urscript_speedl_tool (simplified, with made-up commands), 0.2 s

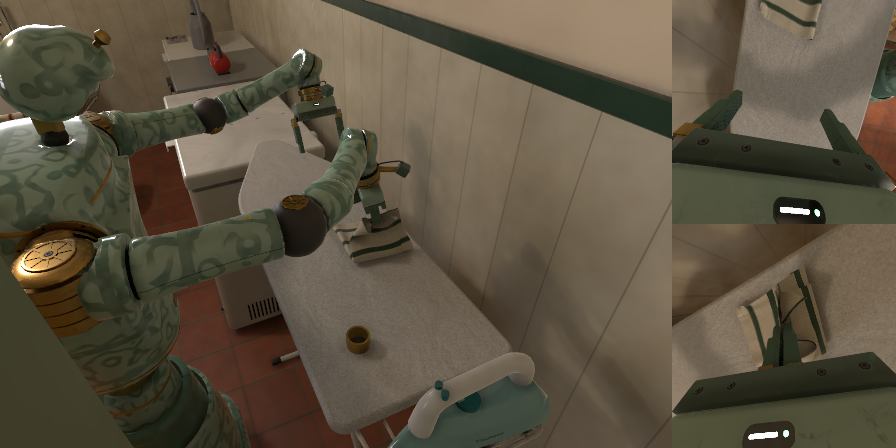R 68 594 812, 20 97 15, 18 12 -98, 2. L -63 525 1072, 16 91 -39, -93 1 -38, 110. Camera 1561, -3 60 80, 100 5 0

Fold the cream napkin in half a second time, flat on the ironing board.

right: speedl(in_tool([-0.049, -0.121, 0.107, 0.02, 0.20, 0.07]), a=5)
right: rq_move(255)
left: speedl(in_tool([0.000, 0.000, 0.000, 0.00, 0.00, 0.00]), a=5)
left: rq_move(1)
